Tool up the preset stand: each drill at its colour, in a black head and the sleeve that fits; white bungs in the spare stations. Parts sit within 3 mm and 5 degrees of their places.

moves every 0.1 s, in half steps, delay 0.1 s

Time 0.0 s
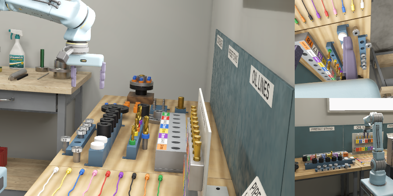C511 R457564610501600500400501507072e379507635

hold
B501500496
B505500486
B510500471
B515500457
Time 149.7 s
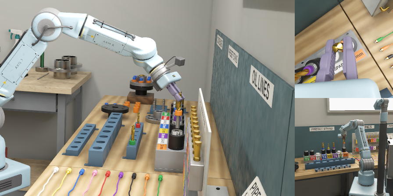C511 R538577647563570468455500411013e427523656

R500512500
R500516500
R499520501
R499528501
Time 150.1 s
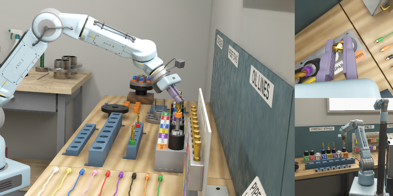C511 R538580647564570468455500411013e427523657

R500536500
R500538500
R500536500
R500528500
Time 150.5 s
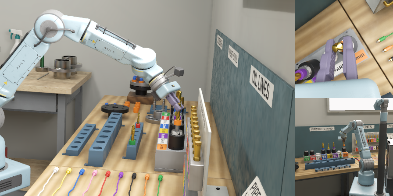C511 R538588647563570468455500411013e429525658

R500516500
R499506499
hold
hold
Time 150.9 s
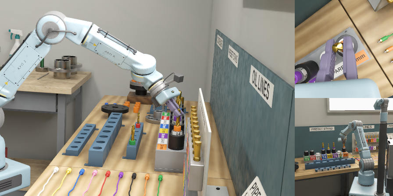C511 R538591647564570468455500411013e430525658

R500502500500500500510
hold
R500502500
hold
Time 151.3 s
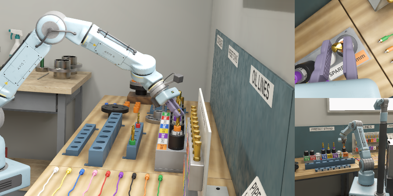C511 R538591647564570468455501411023e430525658

R500498500
R500492497
R499482496
R497468497
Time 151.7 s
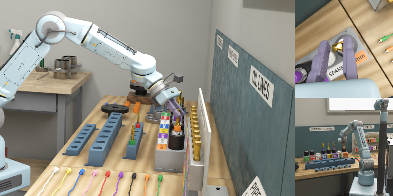C511 R538590646564570468455500411023e429525657

R490458507499502499500
R474452516497504497500
R455468528495508494500
R438500539493512490500e453472541
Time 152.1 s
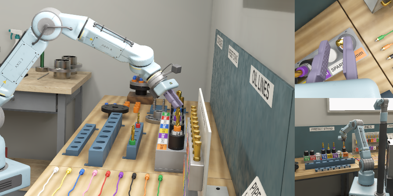C511 R534581649564569466453500412023e422520661

R429532550492514488503e459478546
R426548547492514488500
R429556544492514488500
R429560544493516490500
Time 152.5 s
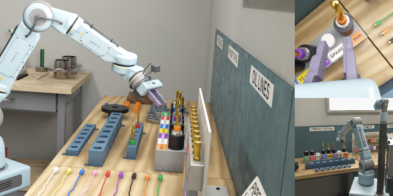C511 R519588659566561456445499417026e415516671

R432558544493514490500
R432558544492514488500
R439548540493512490500
R455530531496510493500
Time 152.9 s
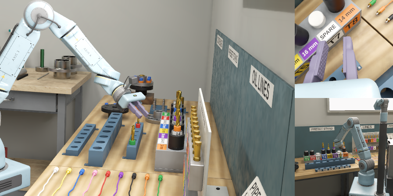C511 R504601669565553446436500423026e414517679

R473514514
R490506507499502499500
R499502501
hold
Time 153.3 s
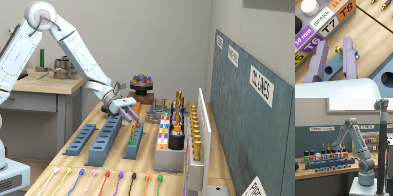C511 R499604672565550443434501425026e414518682

hold
R504506504500500500496
R507516507
R505538506
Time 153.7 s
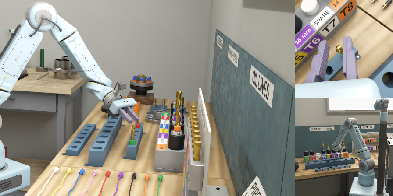C511 R499606673565550443434500425022e416519682

R503552503
R504542504
R504518507
R503504506
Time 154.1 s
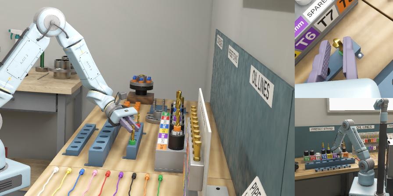C511 R500614674565550442434500425022e422522685

R501502501
hold
R500500500501500501478
hold
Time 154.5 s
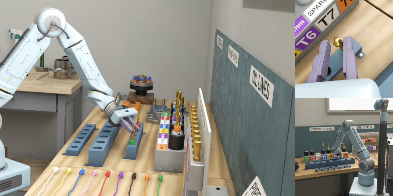C511 R500614674565550443434500425019e422523685

hold
hold
R500496500
R500480500
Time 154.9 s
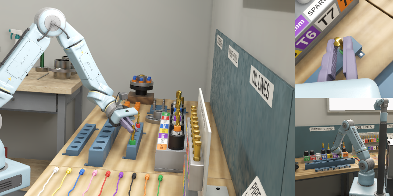C511 R500614674565550443434500425011e422522685

R500456500e477482484
R500428500e458472476
R501410501e446468477
R508420517499496499500e457476486
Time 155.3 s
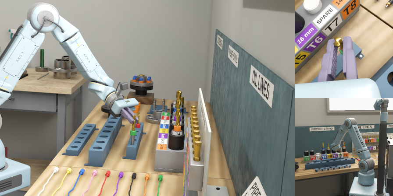C511 R500600674565551443434500425011e413517681

R517442536499490499500
R533462565500482500500
R545468589500476500500
R550474601500474500500
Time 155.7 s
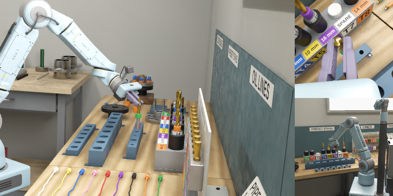C511 R507589687571550451443500418011e411516682

R550476601500472500500
R548476600500472500500
R547478601500472500500
R550476604501472499500
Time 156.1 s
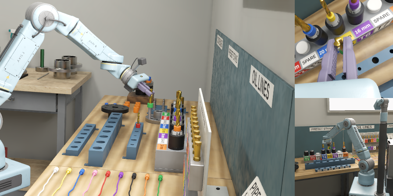C511 R518584709580551467462500408011e416520688

R548476602501472499500e535526520
R548478602500470500500e539530519
R550480601499470499500e540532523
R548480602500472497500e541538527
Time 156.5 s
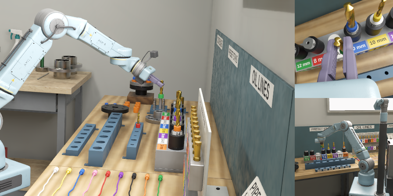C511 R529579732585550485482500402011e424526693

R550480604500472500500
R548482602500472500500
R550486604501470499500
R547492604501470499500
